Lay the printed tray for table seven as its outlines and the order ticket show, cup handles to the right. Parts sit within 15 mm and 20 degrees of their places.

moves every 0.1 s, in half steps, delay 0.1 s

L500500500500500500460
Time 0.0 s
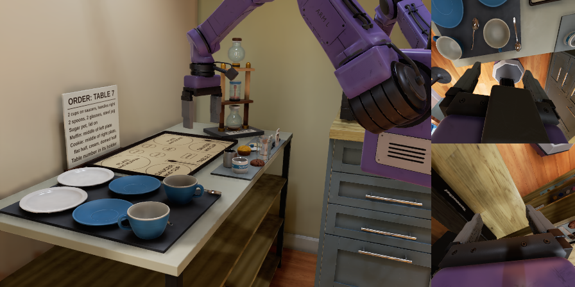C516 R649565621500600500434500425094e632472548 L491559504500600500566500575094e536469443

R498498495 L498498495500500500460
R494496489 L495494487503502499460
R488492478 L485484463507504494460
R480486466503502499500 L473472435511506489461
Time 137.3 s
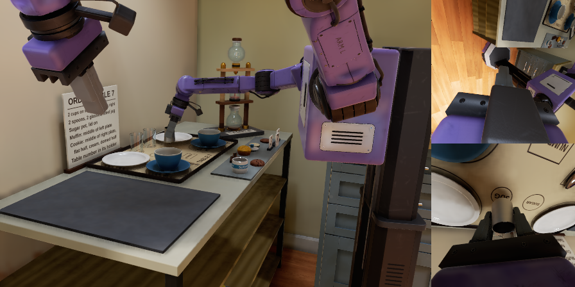C516 R451602642466594498506500400044e548541615 L457528389515585551534447577000e530480382

R500542500
R500552500
R502546501500500500515
R502528501
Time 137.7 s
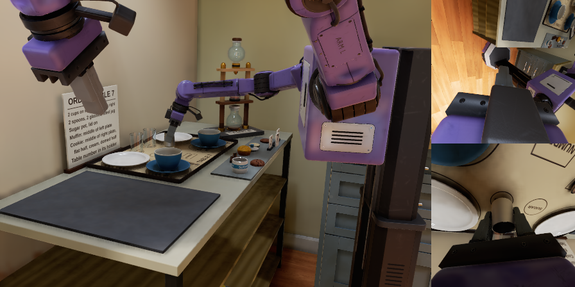C516 R451608642466594498507500400044e547542614 L457528389515585551534447577000e530480382

hold
hold
hold
hold
R502492501
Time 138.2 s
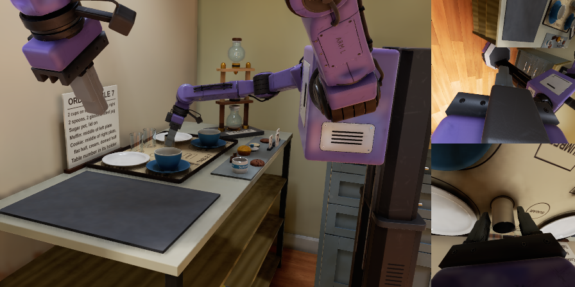C516 R451610642466594498507500400059e547543614 L457528389515585551534447577000e530480382

R504476500
R511444500503498499500
R521416496503496497500e531472524
R544414473511488489500e552468530
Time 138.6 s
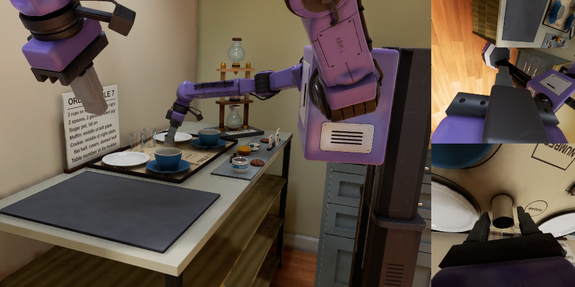C516 R452606642466594498507501400059e548542615 L457528389515585551534447577000e530480382

R571430443517482481500
R594462416522474472500
R605484399524472469516
R610500392525470467500
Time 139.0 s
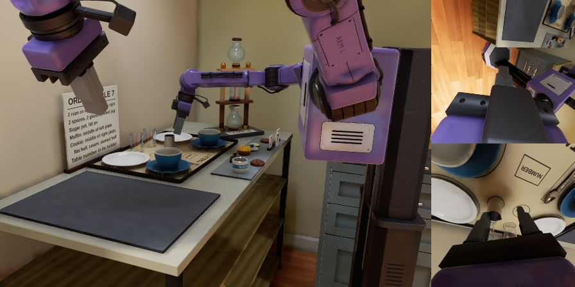C516 R465595631477597505519510402075e560535621 L457528389515585551534447577000e530480382

R612506388524468464500
R612508388522468464500e529492508
R612508388521468461500e520500504
R612506388519468460500
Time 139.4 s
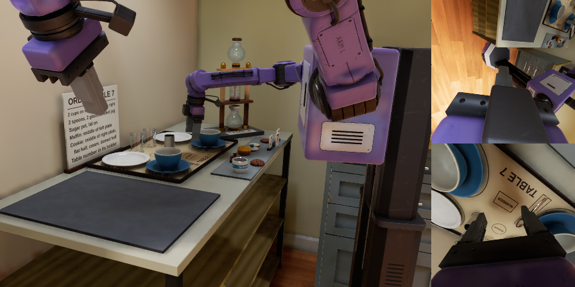C516 R482596613494599516538517409075e567533623 L457528389515585551534447577000e530480382

R612506388519468460500
R610504388517468459500
R610504388515468459500
R609502389513470458500
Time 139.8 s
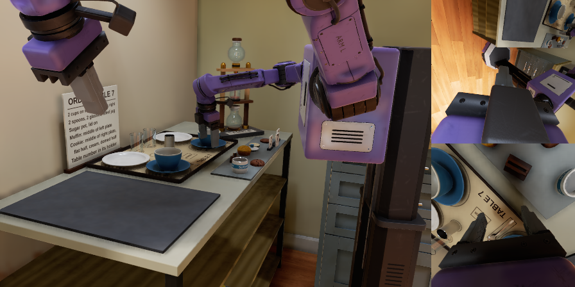C516 R499596596511596526557515419075e566533623 L457528389515585551534447577000e530480382

R609504389511470457500
R604502396511472459500e444512483
R594502405509474463500e439512479
R571500428506480470500
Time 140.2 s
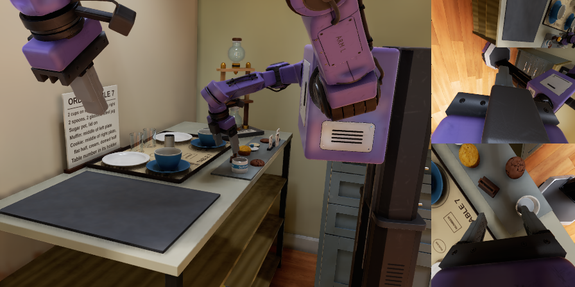C516 R514597580525591533570507429075e560534621 L457528389515585551534447577000e530480382

R549500451504488480500
R526500474501494487500
R514502488500498494500
hold
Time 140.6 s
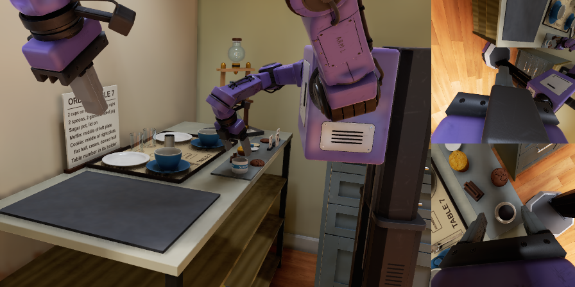C516 R522597572532587538575501434075e553535619 L457528389515585551535447577000e530480382

hold
R500500500
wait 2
R504522502
R508546506
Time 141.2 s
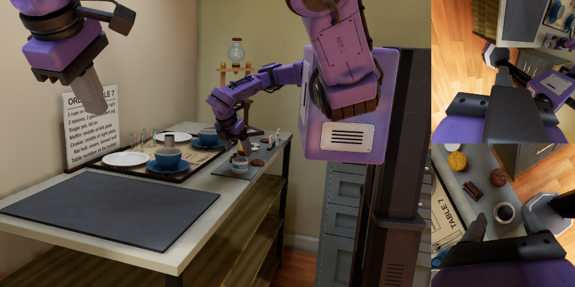C516 R522597572533587538575500434075e553535618 L457528389515585551534447577000e530480382

R511568509
R512576512e520542500
R512564512e520536500
R510548508
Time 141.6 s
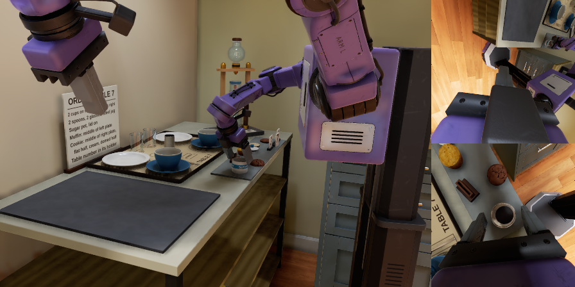C516 R523605573533586538575500434075e554539618 L457528389515585551534447577000e530480382

R506526507
hold
hold
R500500500500500500473
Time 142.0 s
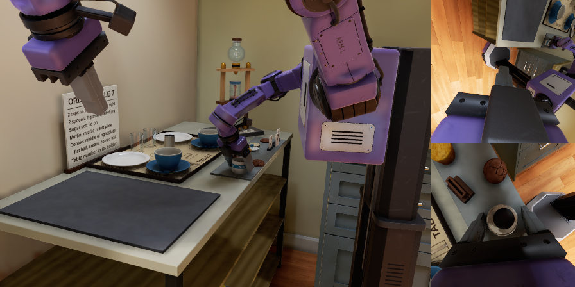C516 R524612575533587538575500434075e556543618 L457528389515585551534447577000e530480382

hold
hold
hold
R500498500
R500484500
